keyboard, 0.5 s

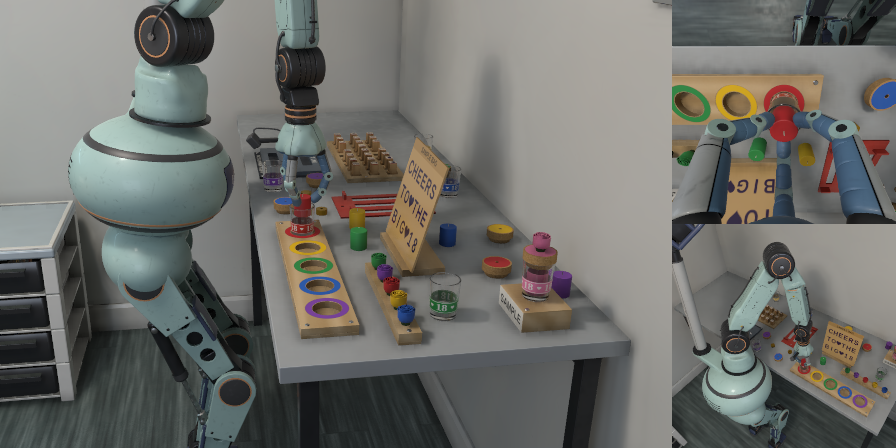R -64 501 1414, 0 100 0, 36 0 93, 27, tips 0 -21 146, 18 10 146, -21 12 146. Base. Camera 594, 0 37 93, 100 -1 0

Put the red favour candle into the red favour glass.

> f2 z7 thumb 0 -13 4 index 17 8 6 middle -18 10 7
